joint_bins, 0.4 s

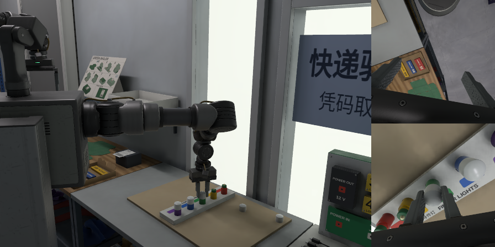R joints 83 92 -113 101 -61 -5 92, 288 -628 77, 0 -1 -100, -9 100 -1, 29. L joints 159 -5 -137 92 -28 67 -164, 456 29 540, 0 0 -100, 0 100 0, 110. Torso joints 804. Base. Camera -973 -303 737, 95 -19 -25, -19 -98 0

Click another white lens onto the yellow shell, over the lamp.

129 129 130 130 125 128 129 92 128 128 128 129 128 127 128 255 128 128 128 128
